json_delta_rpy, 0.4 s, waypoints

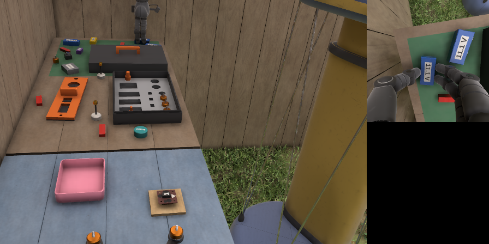R 276 -949 831, -1 0 -100, 55 83 -1, 33, tips 0 -29 177, 15 27 178, -15 26 179. Base. Camera 1038 614 1412, -48 -71 -52, -85 52 7

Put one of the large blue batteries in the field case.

{"arm": {"position": {"x": 0.4, "y": -0.2, "z": 7.5}, "grip": 0.10, "thumb": {"thumb_x": 0.0, "thumb_y": 10.5, "thumb_z": -3.1}, "index": {"index_x": 0.0, "index_y": -4.9, "index_z": -1.3}, "middle": {"middle_x": 0.0, "middle_y": -7.3, "middle_z": -2.4}}}
